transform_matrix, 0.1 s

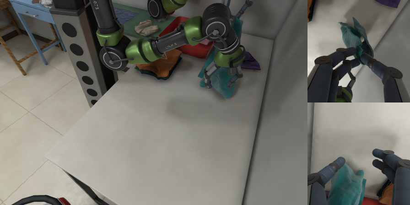R 502 -229 203, 0 0 -100, -99 -15 0, 52, tips 0 -35 145, 12 34 146, -12 34 147. L 519 -27 360, 17 -2 -99, 98 13 16, 3, tips 0 12 145, 12 -13 147, -12 -3 146. Base. Camera 364 -755 659, -13 64 -76, 98 20 0
right matrix: 0.153 -0.988 0.001 0.502 -0.988 -0.153 0.002 -0.229 -0.002 -0.002 -1.000 0.203; gripper: 0.052; thumb: 0.000 -0.035 0.145; index: 0.012 0.034 0.146; middle: -0.012 0.034 0.147
left matrix: -0.125 0.978 0.168 0.519 0.991 0.130 -0.017 -0.027 -0.038 0.164 -0.986 0.360; gripper: 0.003; thumb: 0.000 0.012 0.145; index: 0.012 -0.013 0.147; middle: -0.012 -0.003 0.146
base: 0.000 0.000 0.000

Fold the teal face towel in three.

right gripper: 0.053
left matrix: -0.099 0.980 0.175 0.521 0.994 0.104 -0.019 -0.030 -0.036 0.172 -0.984 0.366; gripper: 0.000; thumb: 0.000 0.001 0.141; index: 0.012 -0.002 0.143; middle: -0.012 0.005 0.142
